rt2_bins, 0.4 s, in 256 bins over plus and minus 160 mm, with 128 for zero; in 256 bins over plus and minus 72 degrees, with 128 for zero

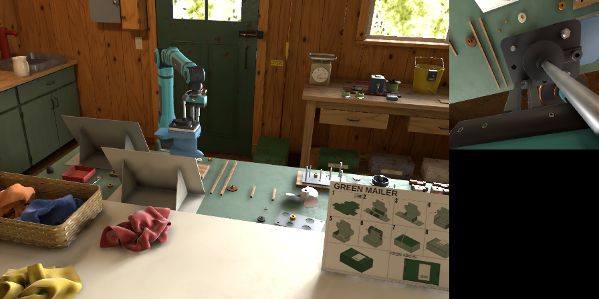R 532 334 282, 0 0 -100, -3 -100 0, 13. Base. Camera 2325 879 967, -89 -19 -41, -22 97 2

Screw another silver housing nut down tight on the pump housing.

0 130 130 128 127 128 47 239 128 128 128
